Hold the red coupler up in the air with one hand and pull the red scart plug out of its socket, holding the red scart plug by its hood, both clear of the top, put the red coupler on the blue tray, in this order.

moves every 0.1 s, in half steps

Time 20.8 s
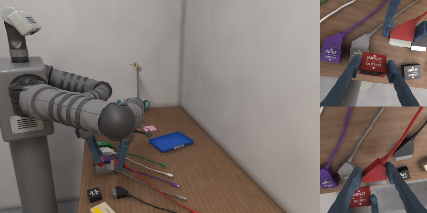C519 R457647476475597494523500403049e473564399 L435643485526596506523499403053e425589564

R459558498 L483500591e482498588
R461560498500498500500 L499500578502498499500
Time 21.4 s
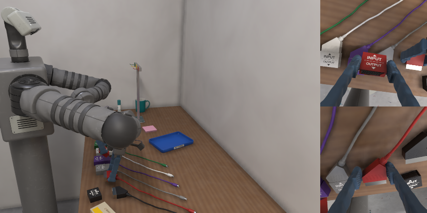C519 R449661475475597493524499403049e473571401 L438643505529595507524500403053e420590584

R498526500 L593500573504500483500e462538554
R500516500 L604498580505500481500e458540553
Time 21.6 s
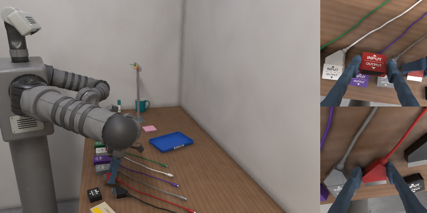C519 R449663475475597493524500403049e474572401 L446643511534594508523500403053e417593588

R500508500 L609498585505500479500e456542551
L610498586505500479500e456540545
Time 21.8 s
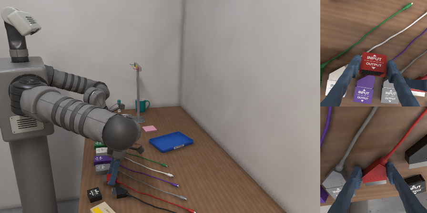C519 R449664475475597493524500403049e474573401 L455643518538592509523500403053e413597593

L610500586505500479500
L610498586506500477500
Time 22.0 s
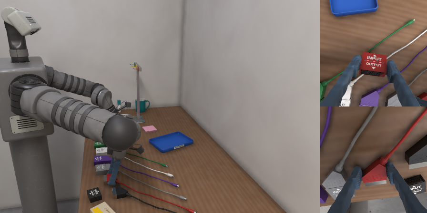C519 R449664475475597493524500403049e474573401 L464643525543589510523500403053e410600596

R500500500500500500517 L613498584506500477500
L613498584506500477500
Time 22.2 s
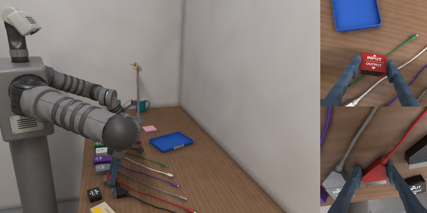C519 R449664475475597494524500403049e474573401 L474642533549586512524500403053e407601599

L613502584506500477500
L611506584504500476500
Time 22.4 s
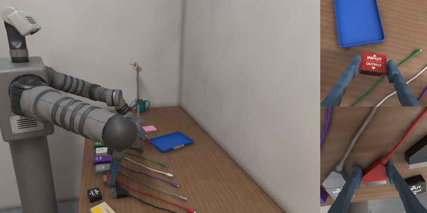C519 R449664475475597494524500403049e474573401 L484643540554583514524501403053e405602601

L610514586504502476500
L611522584504502476500
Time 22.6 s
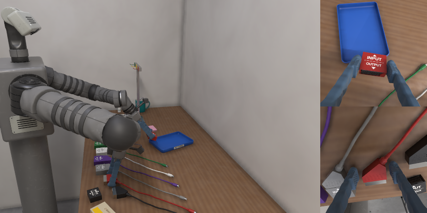C519 R449664475475597494524500403066e474573401 L493644548559579515524500403053e403603603

L609528583504502476500e491500512
L602530577505500479500
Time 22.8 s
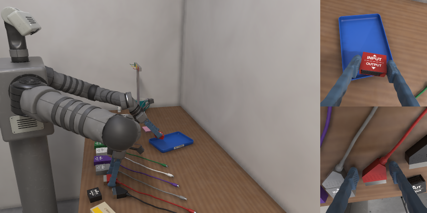C519 R449664475475597493524500403066e474573401 L503646555564575516524500403053e402603604

L590528568505500481500
L568522550501502486500
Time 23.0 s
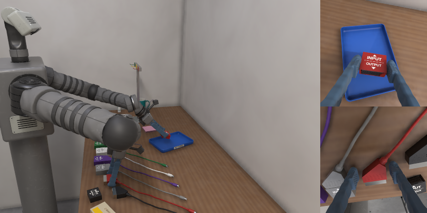C519 R449664475475597493524500403066e474573401 L511649562568571517524501403053e402603604

L546514532500502490500
L523508516
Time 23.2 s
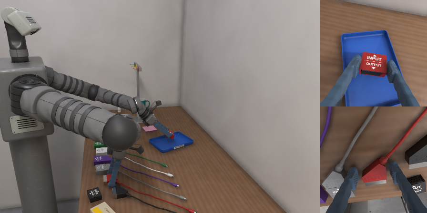C519 R449664475475597493524500403066e474573401 L515650565570569517523500403053e402603604

hold
hold
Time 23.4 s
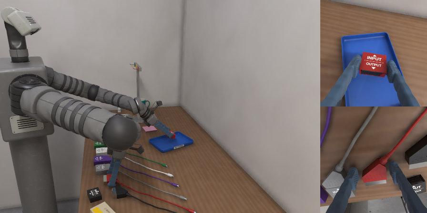C519 R449664475475597493524500403066e474573401 L517651566571568517523500403053e402603604

hold
R500492500 L500504498
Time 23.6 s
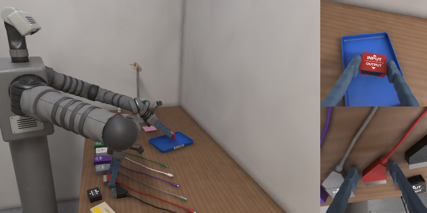C519 R449664475475597493524500403066e474573401 L517651566571568517523500403053e402603604

R500480500 L500512498
R500460500 L500522498
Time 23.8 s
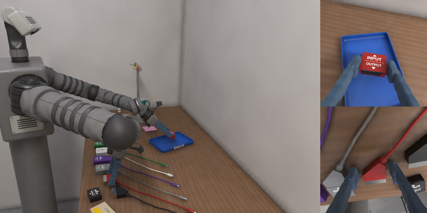C519 R449663475475597494524500403066e473572401 L517651566571568517523500403053e402604603

R500440500 L500532500
R499422496 L500536500
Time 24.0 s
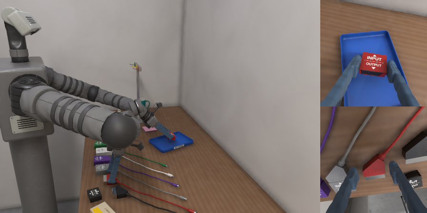C519 R449659475475597494524500403066e473570400 L517654566571568517523500403053e402605603

R503410486 L500534500
R507416465 L500530500e499508496
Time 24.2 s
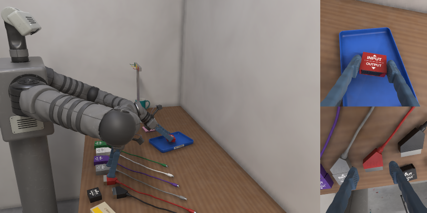C519 R449651474475597494524500403066e472567398 L517657566571568517523500403053e402606602

R514428444 L500524498e499504496
R517452426 L500520500e499504496
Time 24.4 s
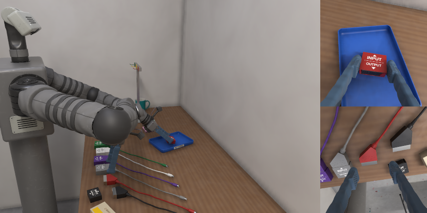C519 R451644470476597494524500403066e469564393 L517659566571568517523500403053e402607602

R518472422 L500518500e499506496
R512488437 L498516500e499504496
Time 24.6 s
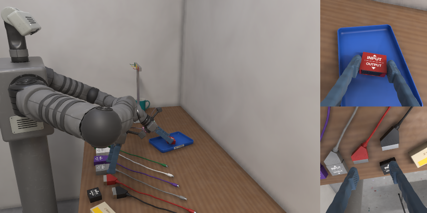C519 R452641463475597494524500403066e464562385 L517660566572568517523500403053e402607601

R510496459 L498516500
hold
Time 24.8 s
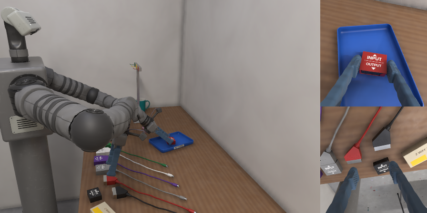C519 R453641459475597494524500403066e460562381 L517661566572568517523500403053e401607601

hold
hold
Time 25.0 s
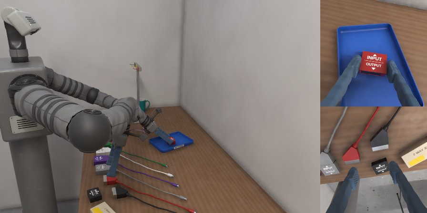C519 R453641458475597494524500403066e460562381 L517661566572568517523500403053e401607601

hold
L500500500500500500500
hold
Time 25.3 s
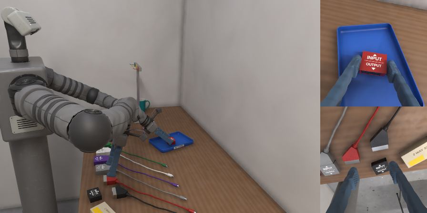C519 R453641458475597494524500403066e460562381 L517661566572567517523500403053e401607601

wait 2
L500500500500500500520
hold
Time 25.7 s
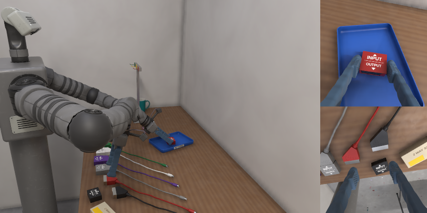C519 R453641458475597493524500403066e460562381 L517661566572568517523500403053e401607601

hold
hold
